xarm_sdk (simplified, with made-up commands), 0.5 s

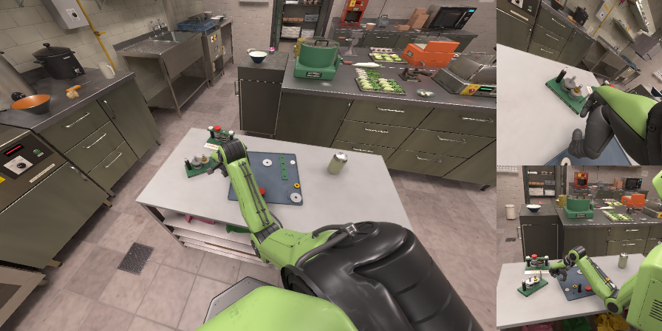R 568 -151 94, 3 -5 -100, 100 9 3, 15, tips 18 26 107, 17 68 108, 6 44 74, -10 40 66. Head -28 49. Camera 119 -37 633, 58 -31 -75, -48 -88 0
arm.set_servo_cartesian([567.7, -151.4, 94.2, 178.5, 3.1, 95.1])
arm.set_gripper_position(133)
arm.move_thumb(17.5, 25.8, 106.6)
arm.move_index(17.1, 67.9, 108.2)
arm.move_middle(5.8, 43.8, 73.9)
arm.move_ring(-9.9, 40.2, 65.8)
head.move(-28.4, 48.5)

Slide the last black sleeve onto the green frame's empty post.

arm.set_servo_cartesian([474.4, -224.5, 73.8, 179.9, 0.0, 73.4])
arm.move_index(17.0, 67.9, 108.1)
arm.move_middle(5.8, 43.8, 74.8)
arm.move_ring(-9.9, 40.2, 65.9)
